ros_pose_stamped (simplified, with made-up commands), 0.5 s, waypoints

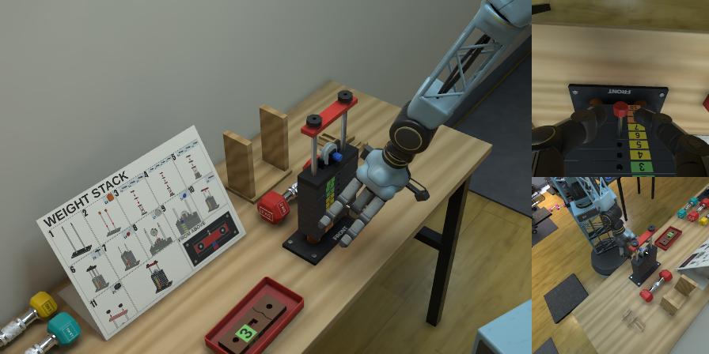R 614 132 137, 31 15 -94, -35 94 3, 34, tips 0 -29 176, 30 125 157, 0 28 178, -30 124 158. Camera -249 825 1186, 67 -35 -66, -49 -87 -4
pose: {position: {x: 0.6139, y: 0.1315, z: 0.1366}, orientation: {x: -0.173, y: 0.969, z: 0.048, w: 0.168}}
gripper: {position: 0.0335}
thumb: {thumb_x: 0.0000, thumb_y: -0.0292, thumb_z: 0.1757}
index: {index_x: 0.0303, index_y: 0.1246, index_z: 0.1568}
middle: {middle_x: 0.0000, middle_y: 0.0276, middle_z: 0.1781}
ring: {ring_x: -0.0303, ring_y: 0.1237, ring_z: 0.1579}

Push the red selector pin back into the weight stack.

pose: {position: {x: 0.6192, y: 0.1350, z: 0.1150}, orientation: {x: -0.173, y: 0.969, z: 0.047, w: 0.169}}
gripper: {position: 0.0193}
thumb: {thumb_x: 0.0000, thumb_y: -0.0213, thumb_z: 0.1743}
index: {index_x: 0.0303, index_y: 0.1212, index_z: 0.1604}
middle: {middle_x: 0.0000, middle_y: 0.0147, middle_z: 0.1752}
ring: {ring_x: -0.0303, ring_y: 0.1219, ring_z: 0.1594}
